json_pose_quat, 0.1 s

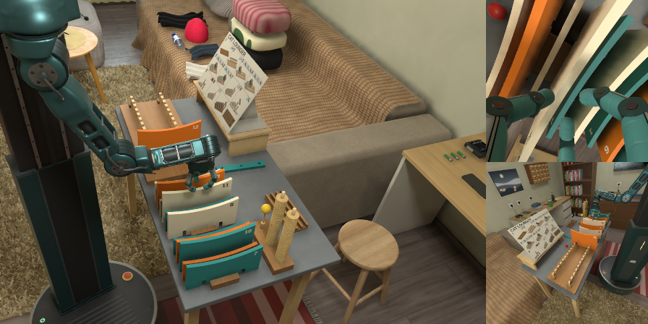R 147 397 947, 0 0 -100, 96 -27 0, 34, tips 0 -25 152, 22 13 152, -22 12 153. Base. Camera 1008 -231 2014, -54 52 -66, 61 78 11
{"arm": {"position": [0.147, 0.397, 0.947], "rotation": [0.000, -0.797, -0.604, 0.000], "gripper": 0.034, "thumb": [0.000, -0.025, 0.152], "index": [0.022, 0.013, 0.152], "middle": [-0.022, 0.012, 0.153]}, "base": [0.000, 0.000, 0.000]}

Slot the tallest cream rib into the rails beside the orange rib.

{"arm": {"position": [0.148, 0.398, 0.939], "gripper": 0.033, "middle": [-0.021, 0.012, 0.153]}}
